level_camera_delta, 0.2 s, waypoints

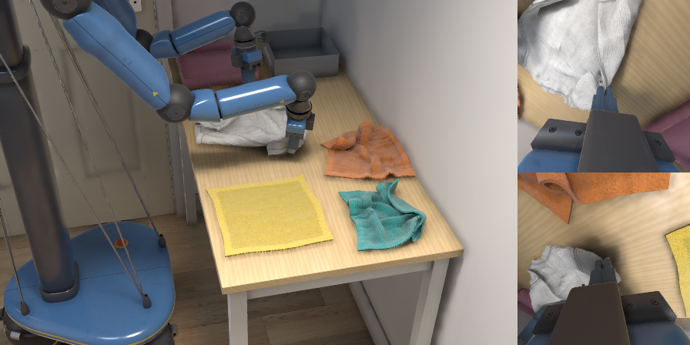R 93 1048 1546, -5 96 27, -14 26 -96, 4. L -31 1011 1790, 8 99 -15, -60 17 79, 3. Base. Camera 1093, 0 60 80, 100 0 0

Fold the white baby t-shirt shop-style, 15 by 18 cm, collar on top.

R501502498503500501502 L497507512496513501501 B500500500
